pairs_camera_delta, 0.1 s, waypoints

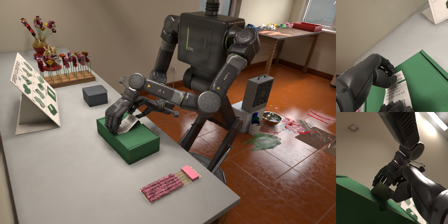R -158 12 1073, -73 58 -37, -22 -71 -67, 22, tips 15 28 124, 21 66 125, 4 66 125, -12 67 121, -28 68 109. L -232 64 1043, -9 87 48, 76 -25 60, 8, tips 16 -38 123, 21 -60 125, 4 -62 125, -13 -63 122, -27 -65 109. Base. Camera 1439, 6 -87 -50

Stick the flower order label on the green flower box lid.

R: position x=-1 y=+0 z=+0 rotation rx=+0.1 ry=+0.1 rz=-0.1 thumb thumb_x=+0 thumb_y=+0 thumb_z=-1 index index_x=+0 index_y=+0 index_z=+0 middle middle_x=+0 middle_y=+1 middle_z=+0 ring ring_x=+0 ring_y=-1 ring_z=+0 little little_x=+0 little_y=+0 little_z=+0 | L: position x=-1 y=+2 z=+0 rotation rx=-0.1 ry=-0.1 rz=+0.1 grip=+22 thumb thumb_x=-1 thumb_y=+15 thumb_z=+4 index index_x=+1 index_y=-8 index_z=+2 middle middle_x=+0 middle_y=-5 middle_z=+2 ring ring_x=+0 ring_y=+0 ring_z=+0 little little_x=-1 little_y=+0 little_z=+0 | base forward=+0 left=+0 turn_left=+0.0
